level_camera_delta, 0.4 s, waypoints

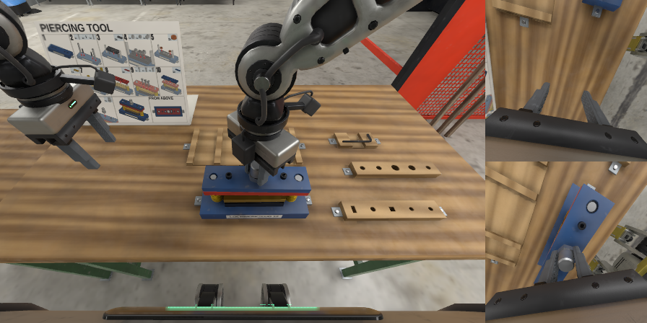R 27 296 202, 0 100 0, 64 0 -77, 27. L -290 272 244, 0 100 0, 0 0 -100, 62. Base. Head 0 52. Camera 1285, 0 79 62, 100 0 0

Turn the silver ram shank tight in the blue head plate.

R500501499500598500473 L500500500500500500500
